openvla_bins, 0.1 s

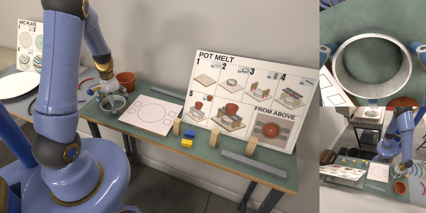R -217 -12 927, 3 76 65, -25 -62 74, 125, tips 0 -69 147, 62 36 147, -62 36 147. Base. Camera 606, -3 -76 -65

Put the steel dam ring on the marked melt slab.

128 128 128 128 128 128 197 128 125 129 128 128 128 128 128 128 128 128 128
